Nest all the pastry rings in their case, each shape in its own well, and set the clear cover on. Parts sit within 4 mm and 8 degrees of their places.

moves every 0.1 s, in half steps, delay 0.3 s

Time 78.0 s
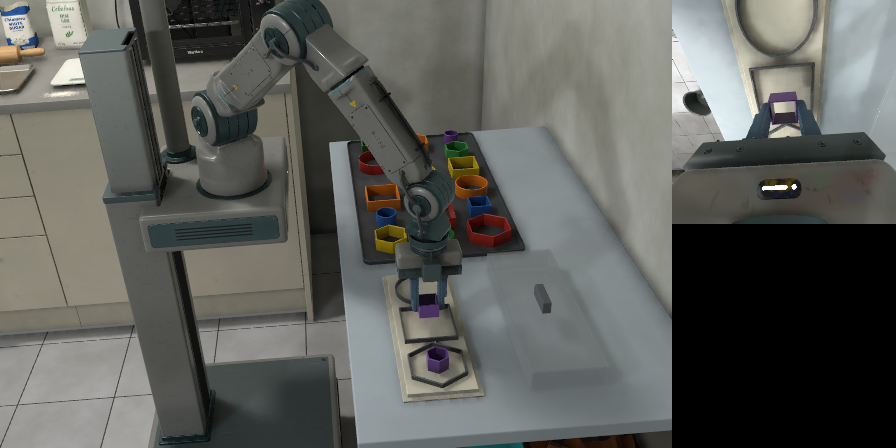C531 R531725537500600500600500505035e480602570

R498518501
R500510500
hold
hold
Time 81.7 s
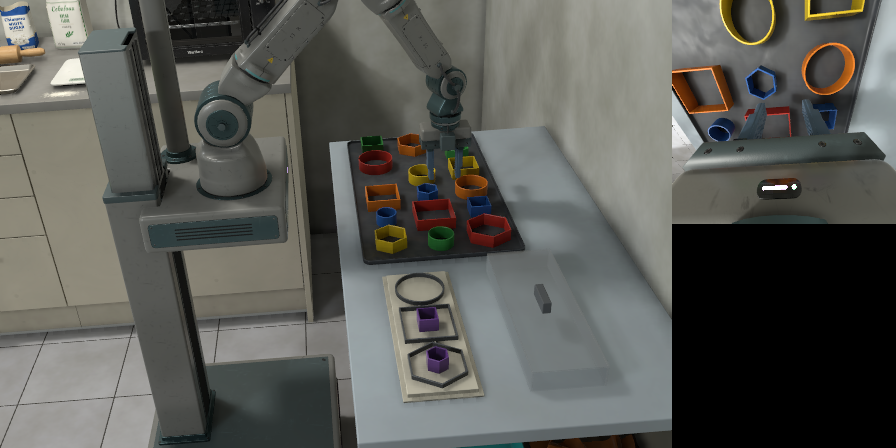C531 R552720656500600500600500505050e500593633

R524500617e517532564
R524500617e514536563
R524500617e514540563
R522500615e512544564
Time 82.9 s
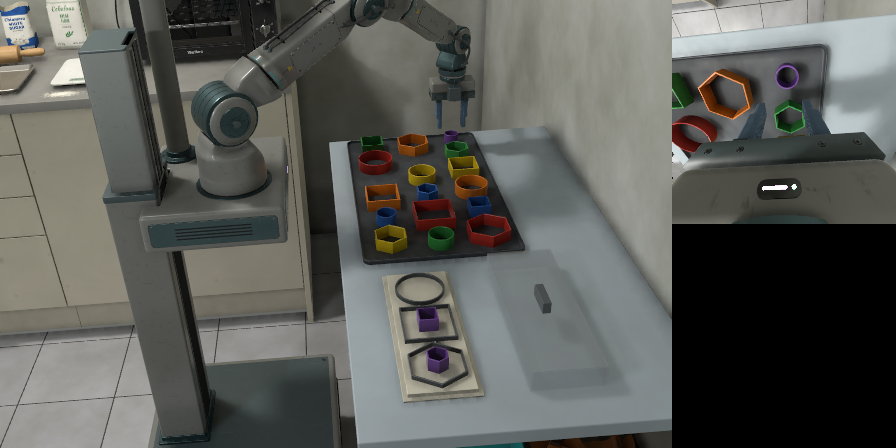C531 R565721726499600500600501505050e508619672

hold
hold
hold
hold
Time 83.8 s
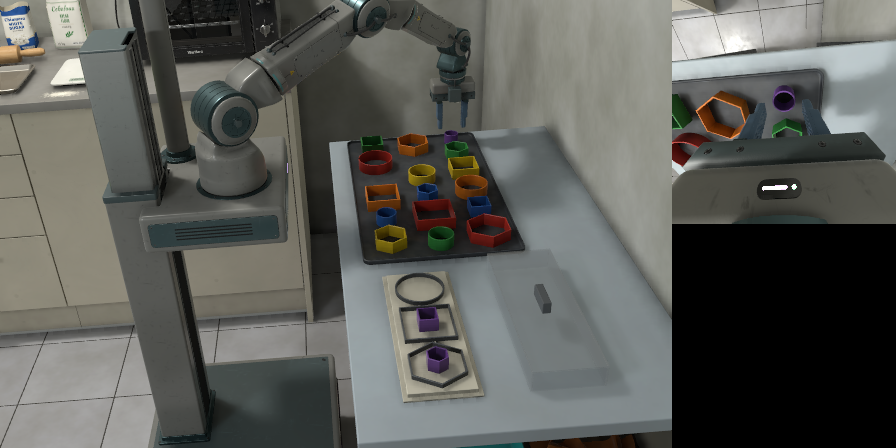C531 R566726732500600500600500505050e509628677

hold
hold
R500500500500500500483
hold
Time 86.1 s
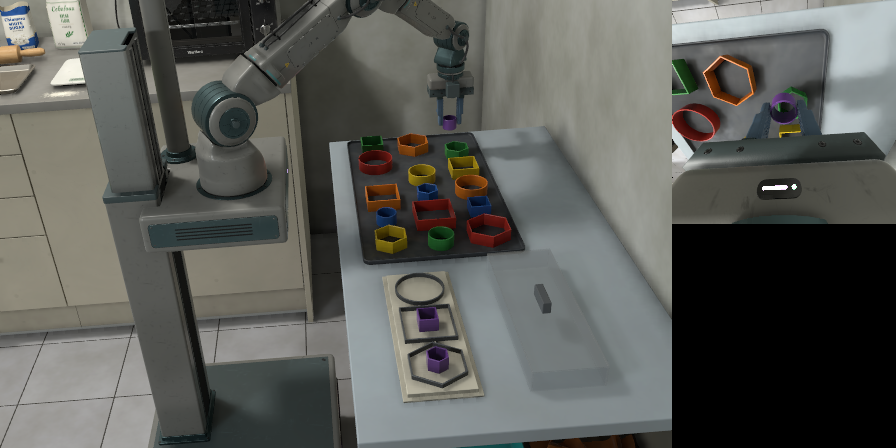C531 R562716716500600500600500505036e506611666

R474498387e483460439
R474498387e480462439
R474498387e481466440
R474500387e481470440
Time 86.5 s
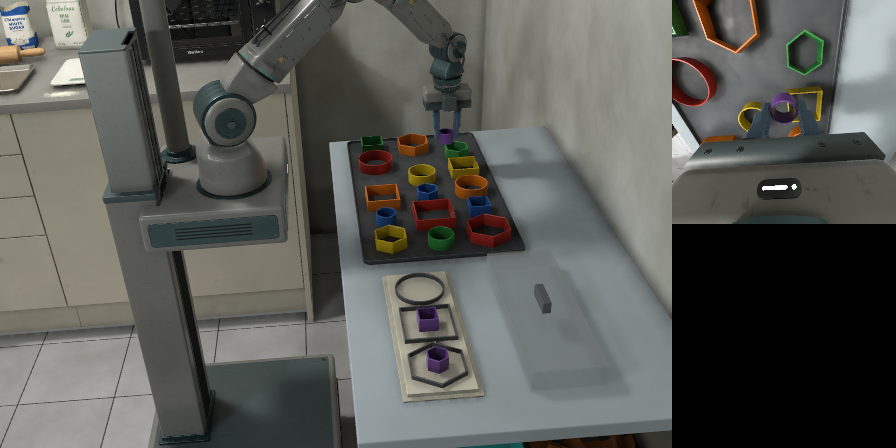C531 R558715693500600500600500505036e503600653

R473500388e480472441
R473500388e480476441
R474500387
R474500387
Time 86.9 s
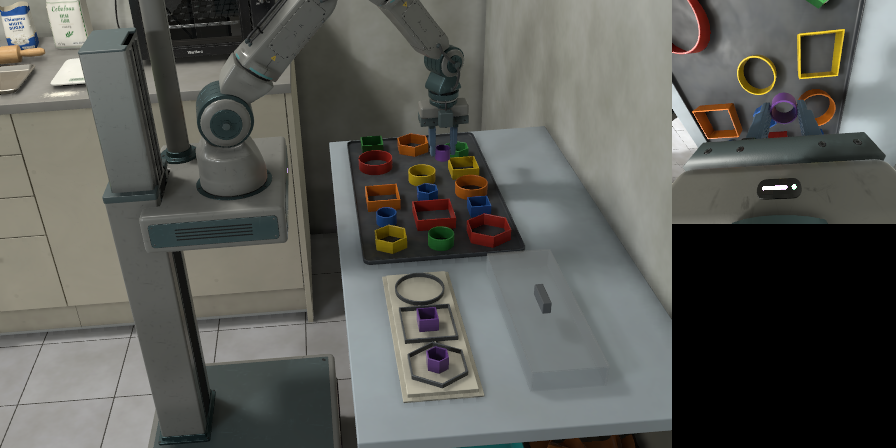C531 R553715671500600500600500505036e499593641

R474500387
R473498388
R473500388
R473500388
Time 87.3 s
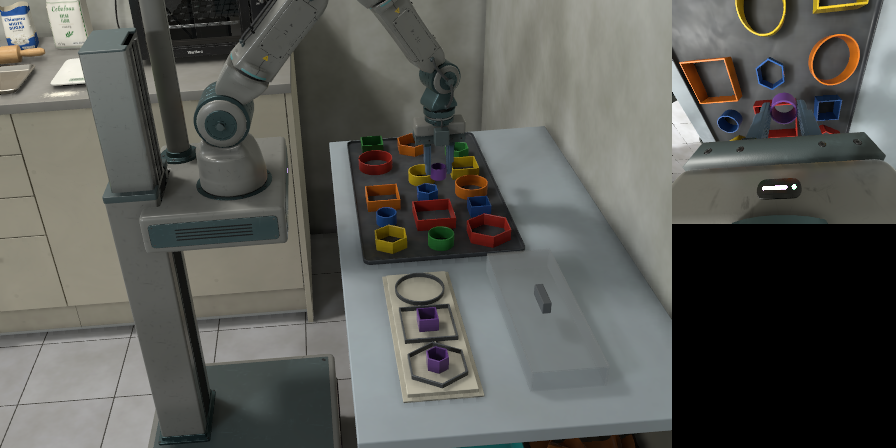C531 R548715648500600500600500505036e495589629

R475500389e479494437
R475500389
R474500387
R473500388
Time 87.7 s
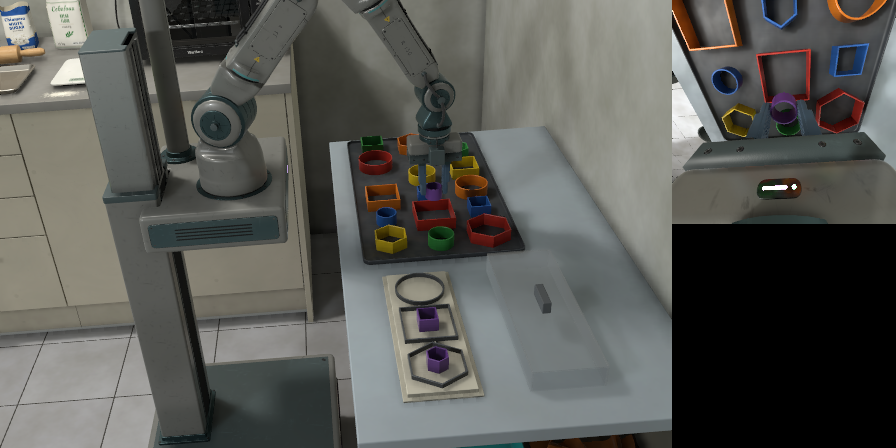C531 R542715625500600500600500505036e490586618

R473500388
R474500387
R474502387
R475504389
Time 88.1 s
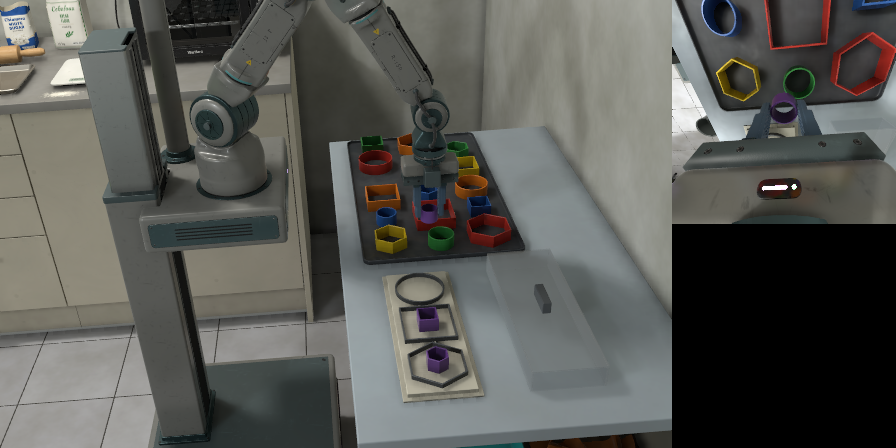C531 R537715602500600500600500505036e486585606

R475510396e481518440
R478518406
R484524434
R491526462
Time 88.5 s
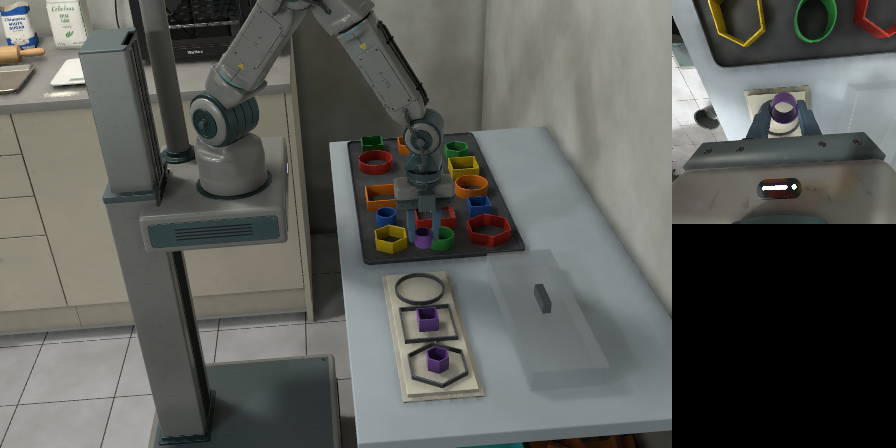C531 R532716579500600500600500505036e482587595

R497518485
hold
hold
R501500502
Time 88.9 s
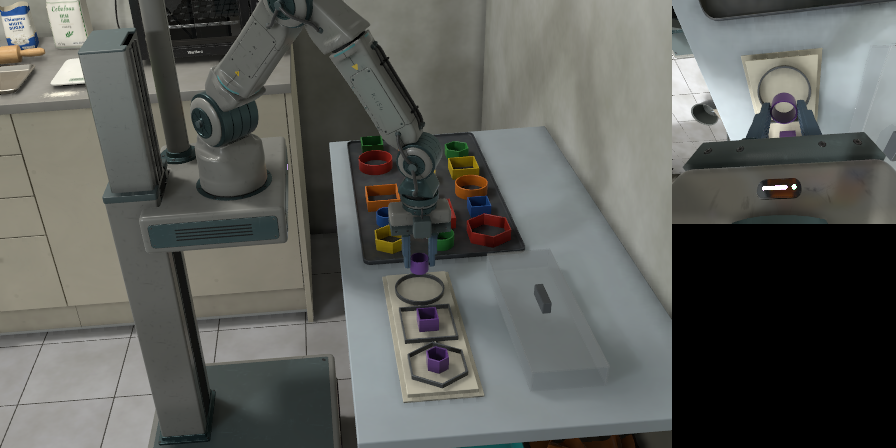C531 R529720565500600500600500505036e481591586

hold
hold
R501508502
R501516504
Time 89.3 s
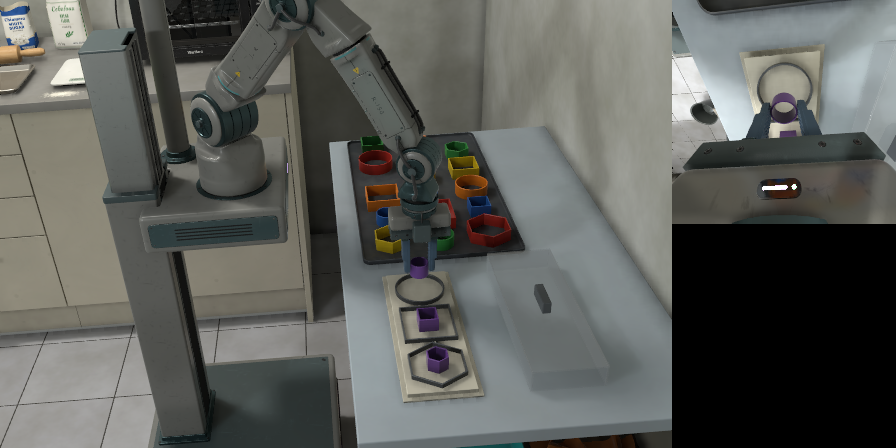C531 R529721564500600500600500505036e481592585

R501524504
R499526503
R500530500
R500532500
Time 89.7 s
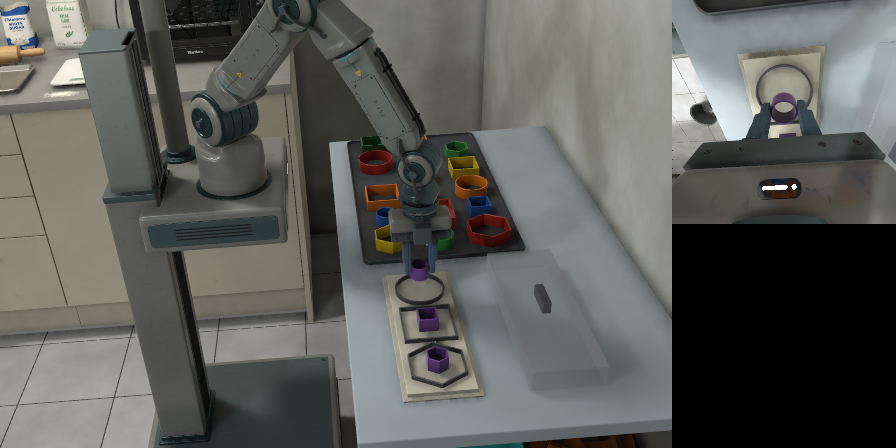C531 R529723564500600500600500505036e482593585

R500528500
R500522500
R500512500
hold
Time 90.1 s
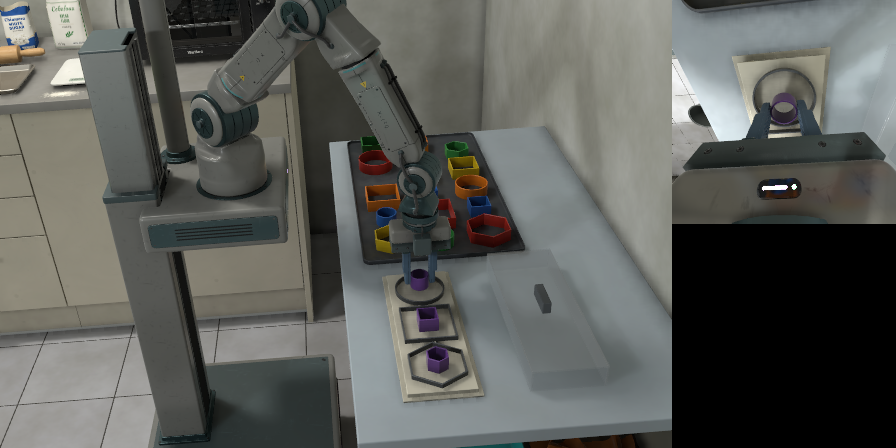C531 R529730565500600500600500505036e486597583

hold
hold
R500500500500500500510
R500500500500500500508
hold
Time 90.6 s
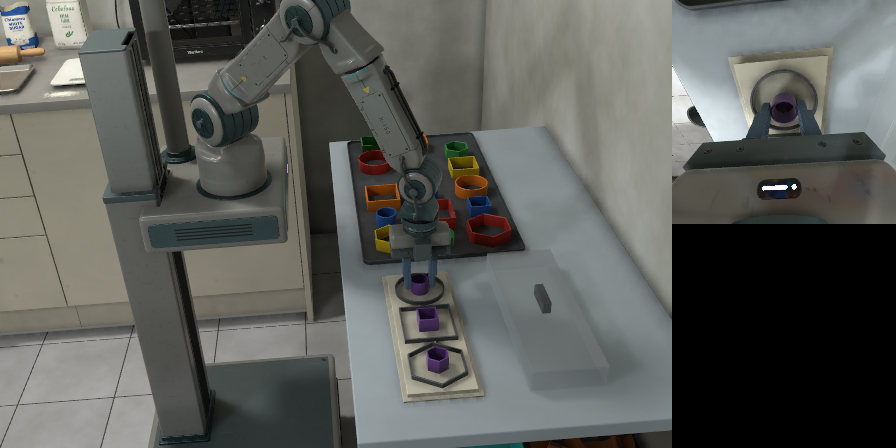C531 R529731565500600500600500505036e487598583

hold
R500490500
R500474500
R501458509
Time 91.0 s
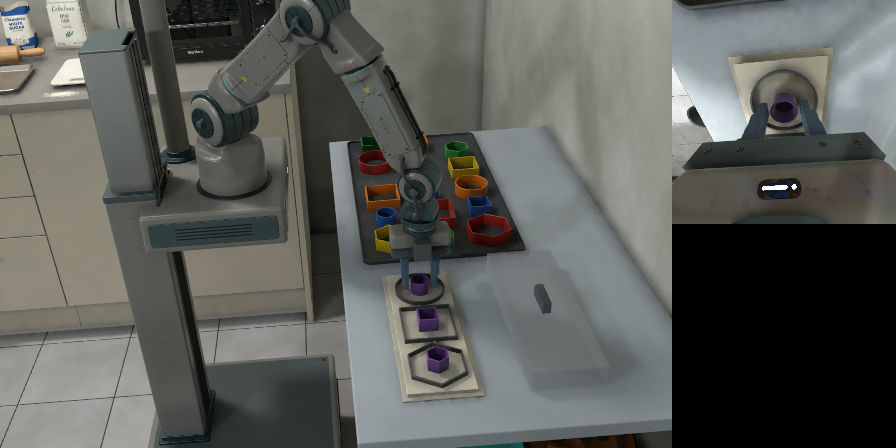C531 R529731565500600500600500505044e487598583

R504454527
R509458552500500500516
R513470576
R515480594e506478549
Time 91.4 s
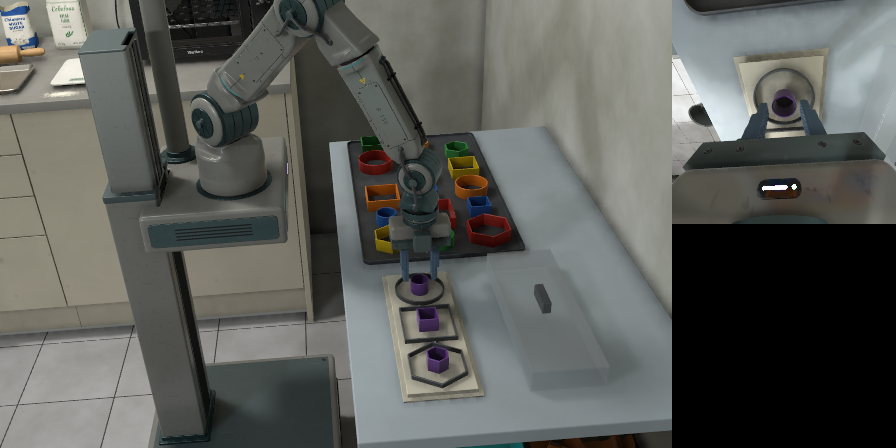C531 R530726565500600500600500505044e485595584

R516490605
R516496610
R517498611
R517500611
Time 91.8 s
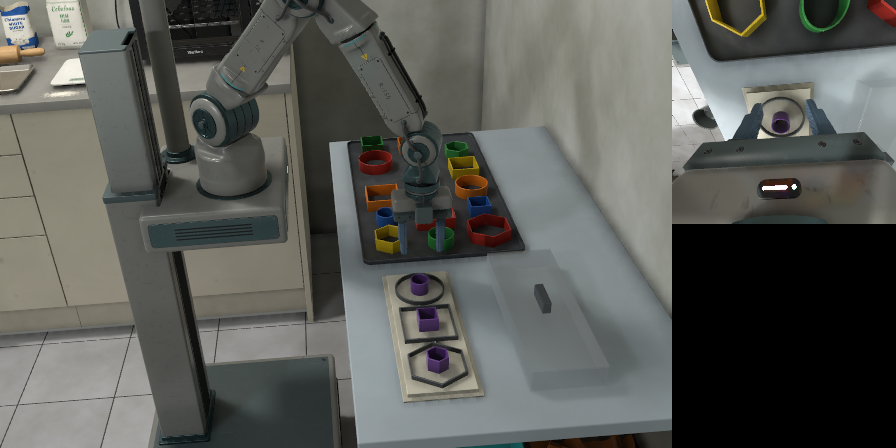C531 R532720581500600499600500505060e484589593

R519500610
R517500611
R517500611e515500555
R516500610
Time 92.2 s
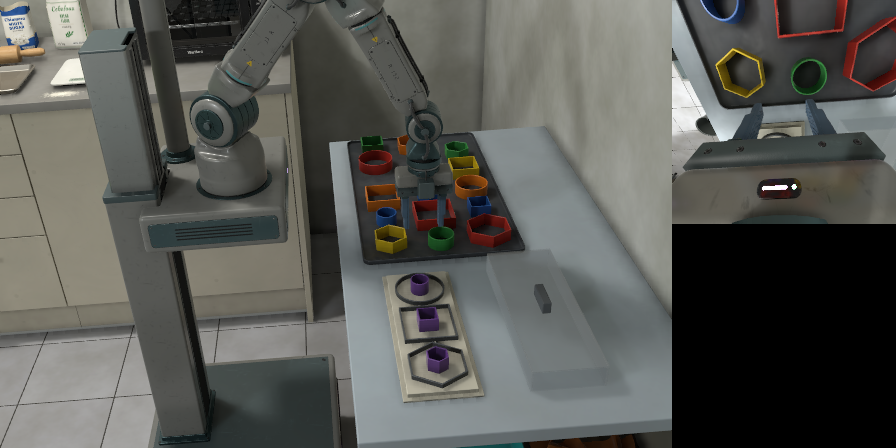C531 R535720604500600499600500505060e488587606

R518500609
R517500611
R517502611
R517506607
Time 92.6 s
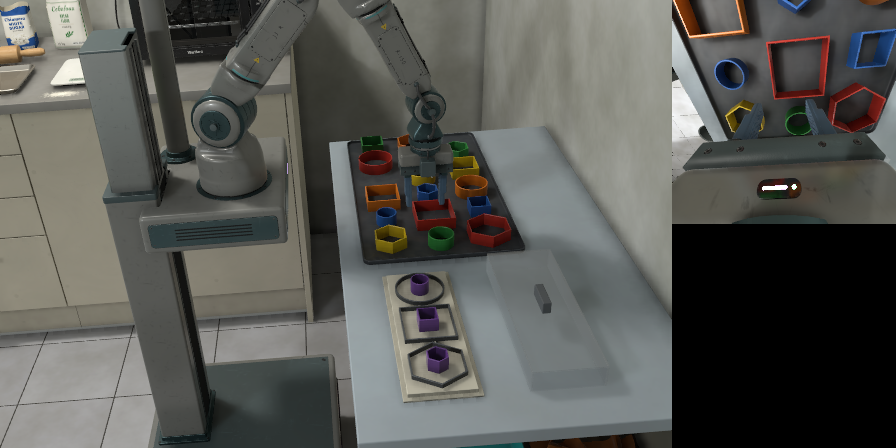C531 R538720626500600499600500505060e491587618

R517514600500502500500
R512522579
R508526550
R504522524e518516509
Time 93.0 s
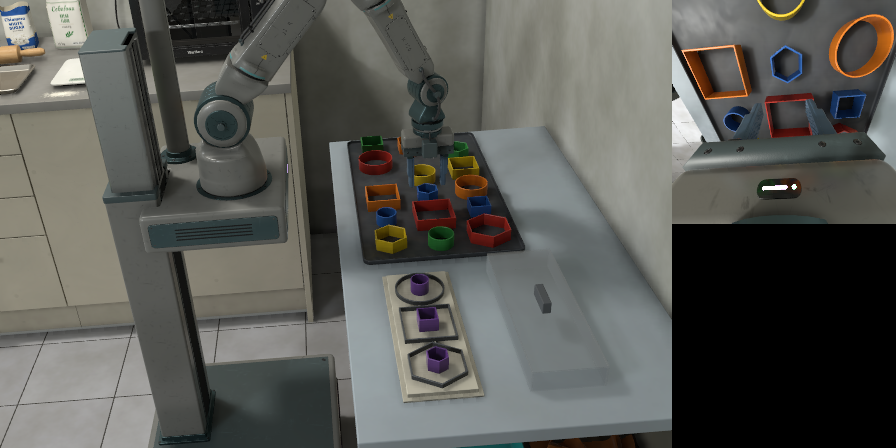C531 R542721651500600499600500504060e496590634

hold
hold
hold
R500500500
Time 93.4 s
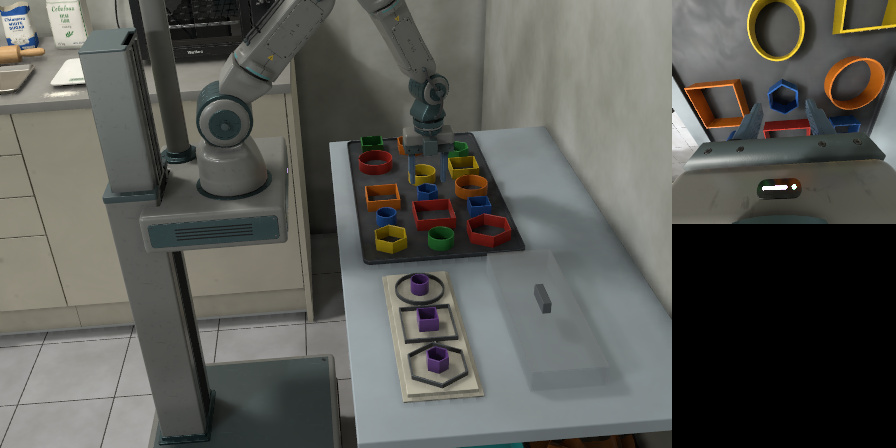C531 R543725658499600499600501504060e499593639

R500504500
R497520499
R496538498
R497544499
R498538501
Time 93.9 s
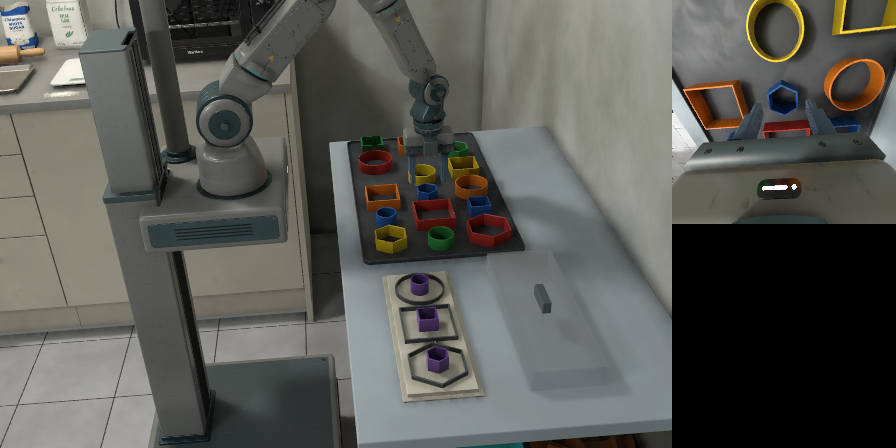C531 R543725658500600500600500504060e499593638

R498520501
R500508500
hold
R499500498500500500483
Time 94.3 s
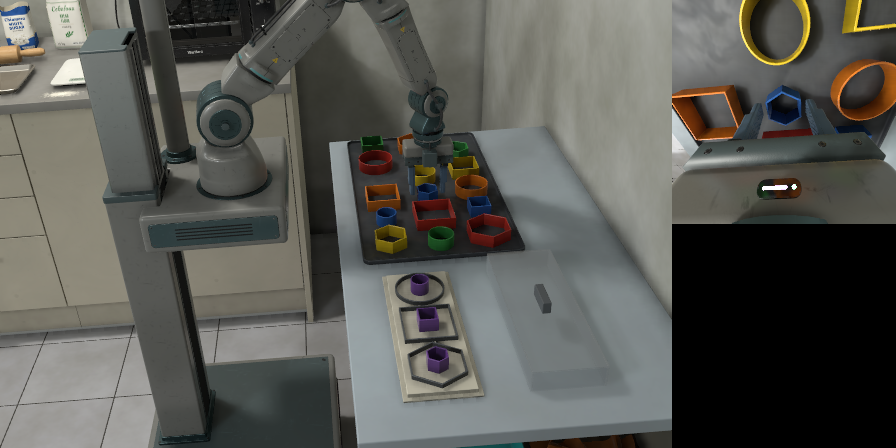C531 R542733658499600500600501504060e504598640

hold
hold
hold
hold
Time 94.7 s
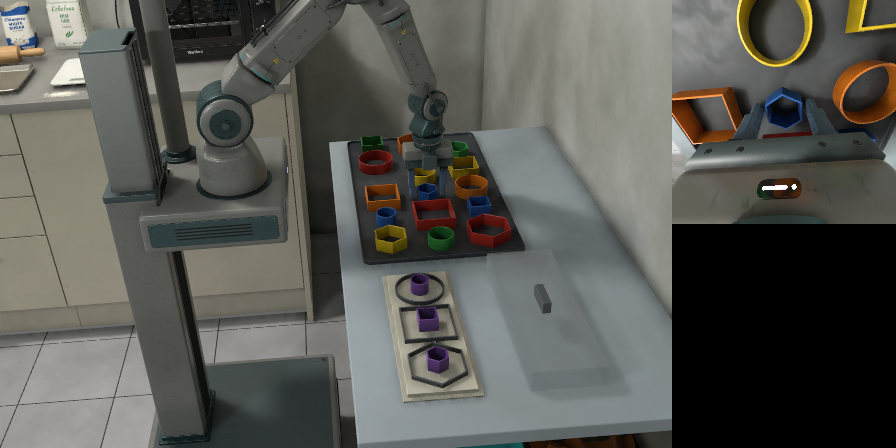C531 R542734658500600500600500504055e504598641

hold
R500480500
R502458499
R500440493
R498436482
R497440463
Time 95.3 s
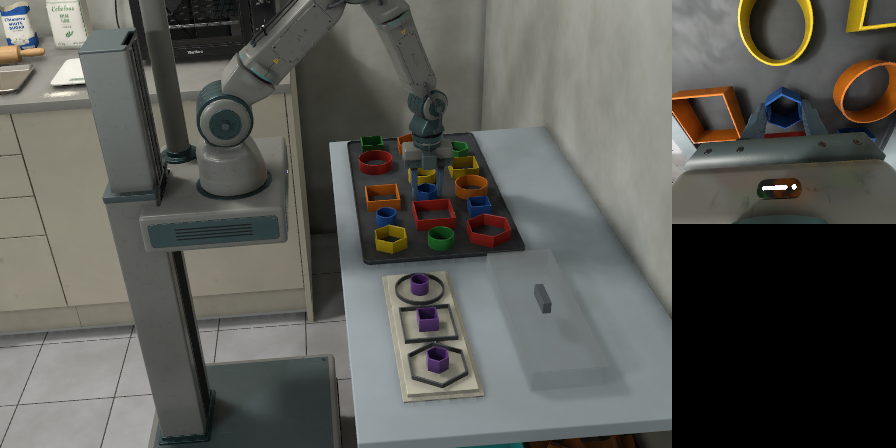C531 R542733658499600499600501504045e504597640

R496450445
R492466421
R493478404e476482439
R489488391
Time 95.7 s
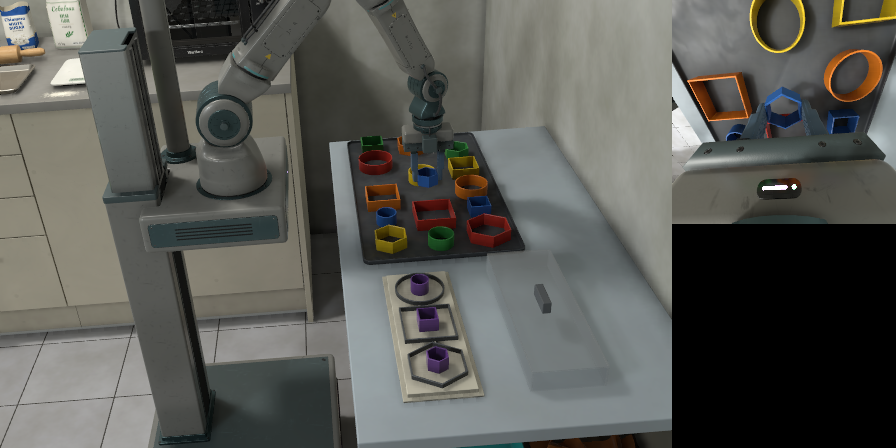C531 R542721655500600500600500504045e496590636

R490494386
R490498386
R490500386
R491500383
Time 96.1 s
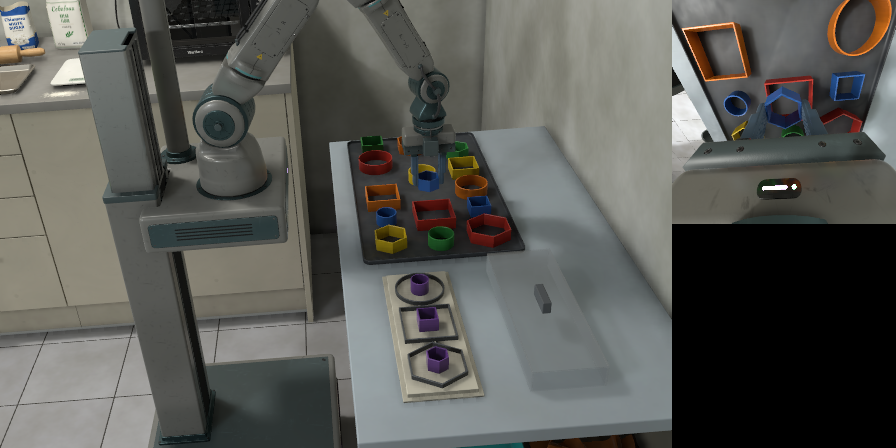C531 R541715636500600500600500504045e491585625

R491500383
R490500386e487506434
R490500386e486510432
R491500383e483512436
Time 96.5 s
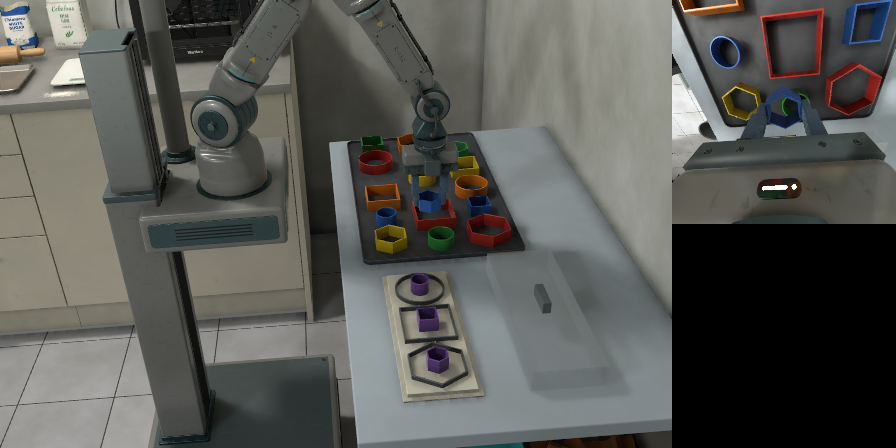C531 R539715613500600500600500504045e488585613

R489502384e485514442
R490500386e486516444
R490500386
R492500385500498500500
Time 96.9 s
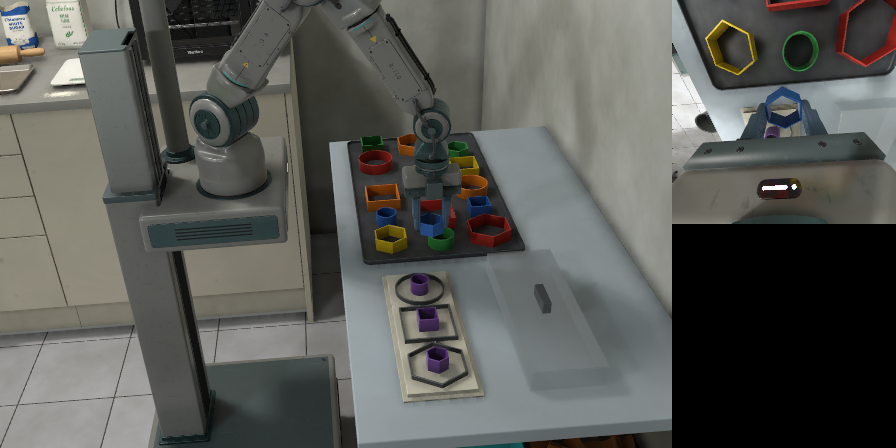C531 R538715589500600500600500504045e485587600

R492500385
R489500384
R489500384
R489500384
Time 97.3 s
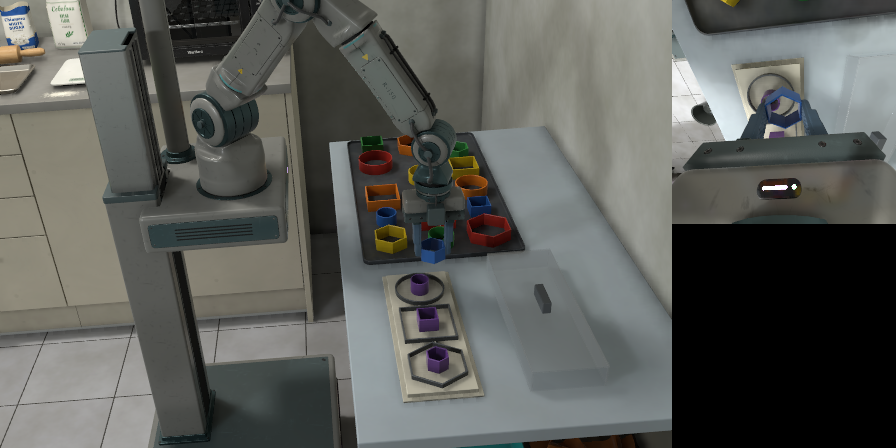C531 R536715566500600500600500504045e482591588

R490500386
R490502386e487544441
R490504386
R491512390
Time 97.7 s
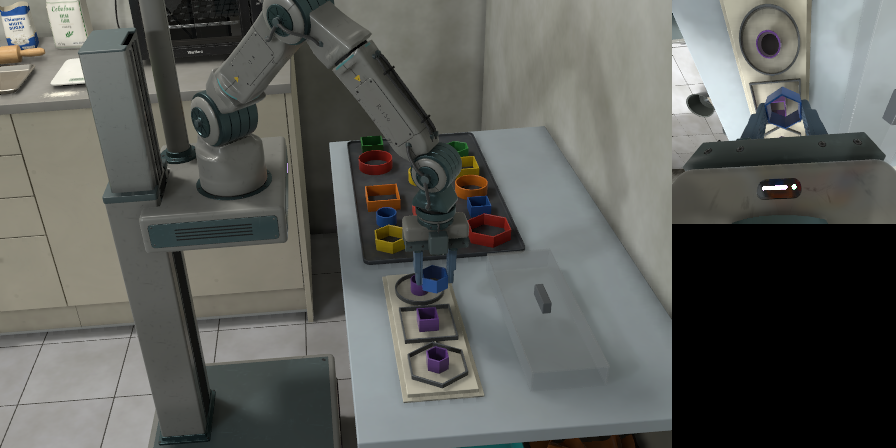C531 R534715542500600500600500505045e480597577

R493518404
R495526431
R498526461
R499518484
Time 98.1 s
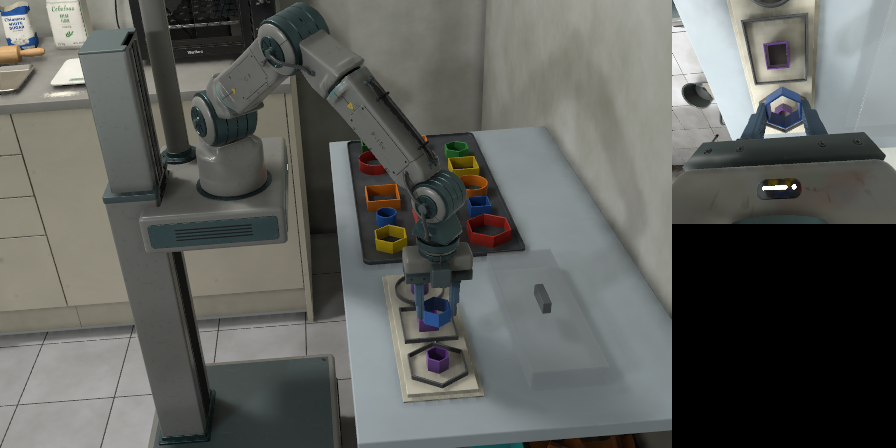C531 R533716519500600500600500505045e478606566

hold
hold
hold
hold
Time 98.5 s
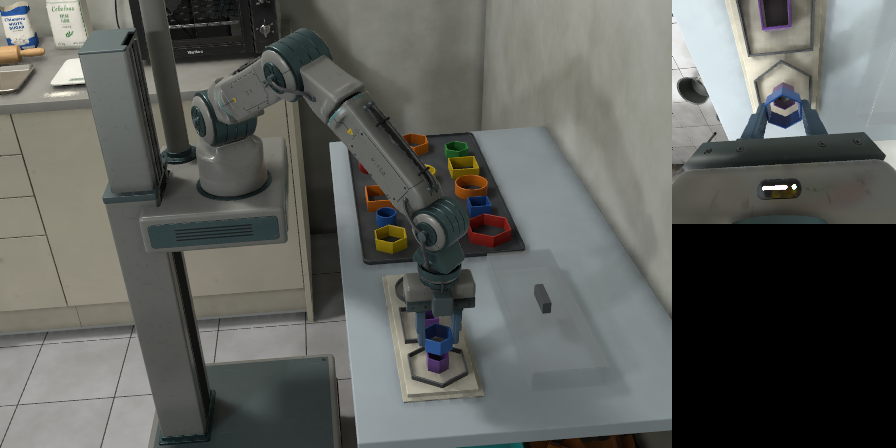C531 R532721509500600500600500505045e479614560

R500512500
R500524500500502500500
R500532500
R500530500
R500530500
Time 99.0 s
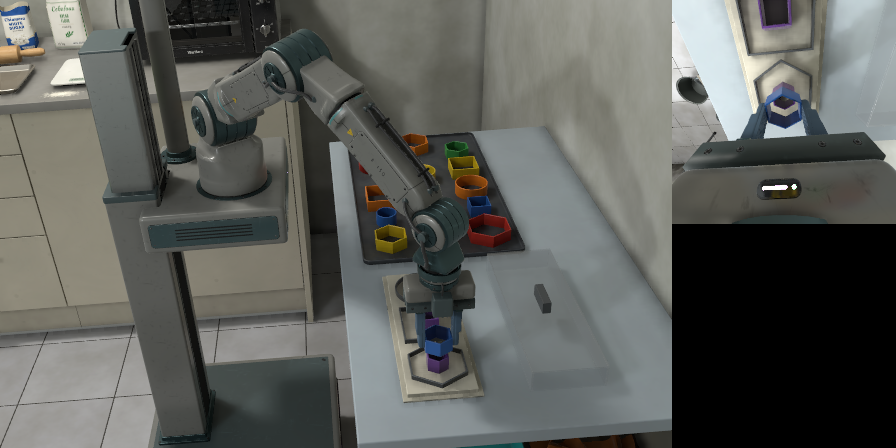C531 R532721509500600499600500505045e479614560

R500528500
R501526502
R501520502
R500510500
